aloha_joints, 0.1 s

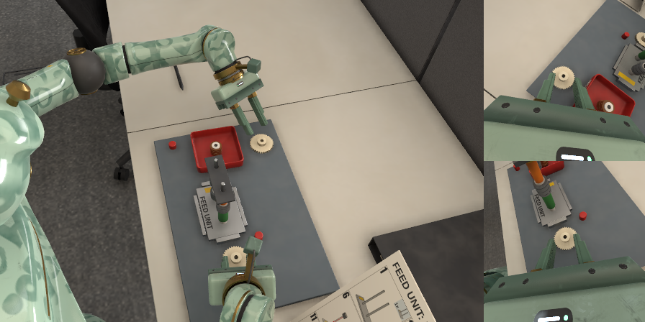R joints 54 55 -49 136 -141 70 -11, 472 -105 61, 36 62 -70, 86 -50 0, 35. L joints 89 30 -65 54 -96 86 -95, 703 154 62, 9 -70 -70, -99 -11 -1, 35. Torso joints 151. Camera 264 -371 866, 35 46 -81, 82 -57 3
[1.548, 0.522, -1.133, 0.944, -1.673, 1.499, -1.657, 0.32, 0.944, 0.951, -0.861, 2.382, -2.469, 1.228, -0.188, 0.32, 0.151]

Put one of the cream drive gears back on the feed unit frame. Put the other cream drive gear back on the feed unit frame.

[1.531, 0.480, -1.136, 0.919, -1.677, 1.465, -1.647, 0.32, 0.949, 0.884, -0.901, 2.330, -2.524, 1.233, -0.191, 0.32, 0.151]
